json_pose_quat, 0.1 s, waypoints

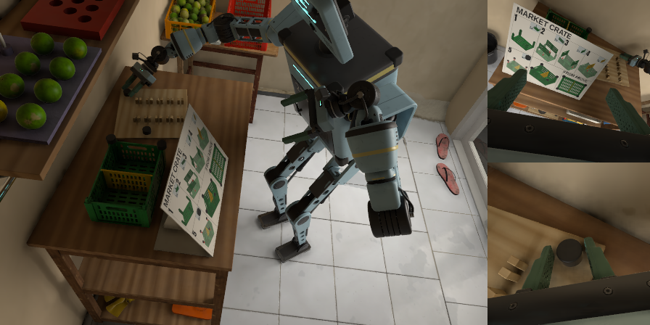R 652 -539 28, 81 22 -55, 27 -96 0, 43. L 365 209 444, 66 -45 -61, -42 -88 20, 110. Base. Camera 847 789 1145, -34 -54 -77, -90 43 10
{"right": {"position": [0.652, -0.539, 0.028], "rotation": [0.063, -0.871, -0.120, -0.471], "gripper": 0.043}, "left": {"position": [0.365, 0.209, 0.444], "rotation": [0.185, 0.883, -0.152, 0.403], "gripper": 0.110}, "base": [0.000, 0.000, 0.000]}

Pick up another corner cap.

{"right": {"gripper": 0.003}, "base": [0.000, -0.001, 0.000]}
